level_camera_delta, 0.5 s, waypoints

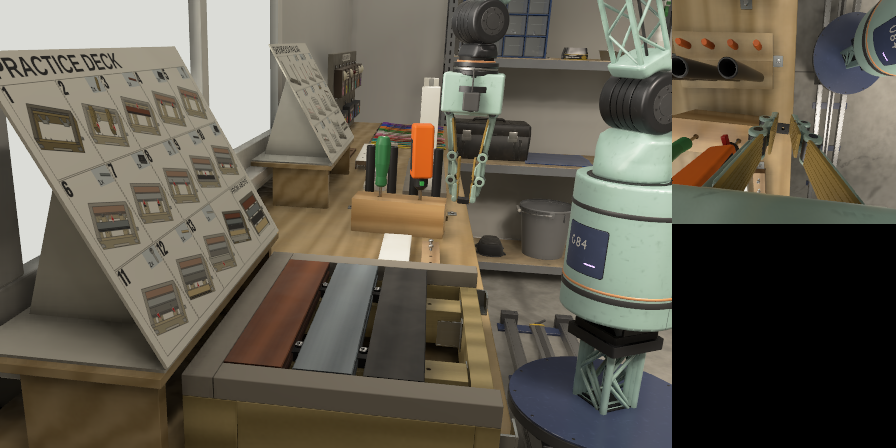R 279 301 1315, -1 100 -1, 97 1 -26, 23. Base. Camera 388, 1 28 96, 100 -3 0

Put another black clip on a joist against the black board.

R465477319500548499477 B500500500
